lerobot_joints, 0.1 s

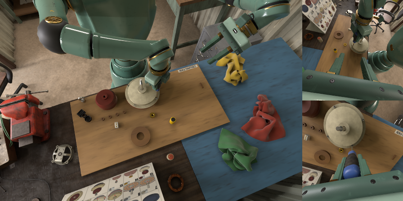R joints 115 0 -108 79 135 -90 67, 483 55 216, 1 1 -100, -56 83 1, 29. L joints 85 57 -51 92 156 -109 -16, 501 237 359, -1 -71 -70, -100 1 0, 45. Torso joints 292. Base. Camera 770 -78 801, -36 13 -93, 34 94 0
{"right_j1.pos": 114.5, "right_j2.pos": -0.2, "right_j3.pos": -107.7, "right_j4.pos": 79.2, "right_j5.pos": 135.2, "right_j6.pos": -89.7, "right_j7.pos": 67.0, "right_grip.pos": 26, "left_j1.pos": 84.5, "left_j2.pos": 57.1, "left_j3.pos": -51.1, "left_j4.pos": 92.1, "left_j5.pos": 155.6, "left_j6.pos": -109.4, "left_j7.pos": -15.5, "left_grip.pos": 41, "t1.pos": 291.6, "forward.pos": 0.0, "left.pos": 0.0, "turn_left.pos": 0.0}

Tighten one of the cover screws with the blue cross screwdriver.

{"right_j1.pos": 118.1, "right_j2.pos": -2.3, "right_j3.pos": -113.3, "right_j4.pos": 78.6, "right_j5.pos": 138.8, "right_j6.pos": -84.7, "right_j7.pos": 90.9, "right_grip.pos": 17, "left_j1.pos": 84.6, "left_j2.pos": 57.0, "left_j3.pos": -51.1, "left_j4.pos": 91.9, "left_j5.pos": 155.7, "left_j6.pos": -109.5, "left_j7.pos": -15.5, "left_grip.pos": 41, "t1.pos": 291.3, "forward.pos": 0.0, "left.pos": 0.0, "turn_left.pos": 0.0}
